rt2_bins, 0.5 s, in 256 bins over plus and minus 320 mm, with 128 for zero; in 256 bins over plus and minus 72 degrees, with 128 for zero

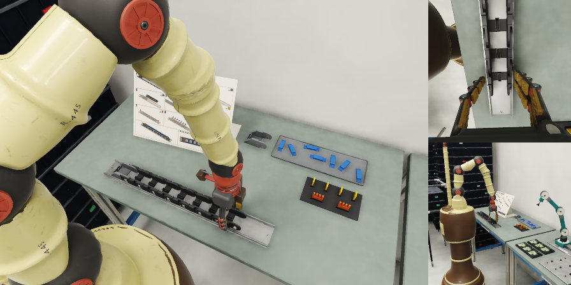R 377 -130 40, 0 0 -100, 100 -1 0, 74. Base. Camera 37 -313 824, 56 35 -75, 45 -89 -8

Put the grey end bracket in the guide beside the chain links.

0 141 129 144 128 128 138 100 128 128 128
